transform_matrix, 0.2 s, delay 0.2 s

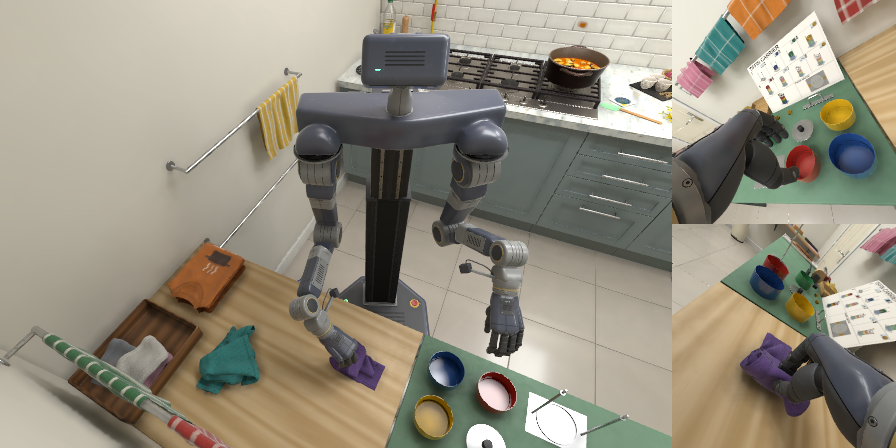R 426 -128 833, 4 8 -100, 51 86 9, 6, tips 15 32 125, 20 53 126, 4 52 125, -12 49 122, -28 49 110. L 429 253 1003, 18 -2 -98, -98 8 -18, 47, tips 15 -16 125, 21 -78 125, 4 -78 125, -13 -78 122, -28 -80 109. Base. Camera 819 -77 1899, -66 -9 -75, -7 100 -6
right matrix: -0.861 0.507 0.042 0.426 0.508 0.858 0.075 -0.128 0.002 0.086 -0.996 0.833; gripper: 0.006; thumb: 0.015 0.032 0.125; index: 0.020 0.053 0.126; middle: 0.004 0.052 0.125; ring: -0.012 0.049 0.122; little: -0.028 0.049 0.110
left matrix: -0.081 -0.980 0.180 0.429 -0.997 0.079 -0.021 0.253 0.006 -0.181 -0.983 1.003; gripper: 0.047; thumb: 0.015 -0.016 0.125; index: 0.021 -0.078 0.125; middle: 0.004 -0.078 0.125; ring: -0.013 -0.078 0.122; little: -0.028 -0.080 0.109
base: 0.000 0.000 0.000

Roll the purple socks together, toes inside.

right matrix: -0.885 0.463 -0.046 0.432 0.465 0.882 -0.082 -0.113 0.003 -0.094 -0.996 0.843; gripper: 0.000; thumb: 0.017 0.053 0.118; index: 0.020 0.039 0.122; middle: 0.004 0.048 0.123; ring: -0.012 0.047 0.121
left matrix: -0.081 -0.980 0.181 0.429 -0.997 0.079 -0.021 0.253 0.007 -0.182 -0.983 1.003; thumb: 0.015 -0.015 0.124; ring: -0.012 -0.078 0.121
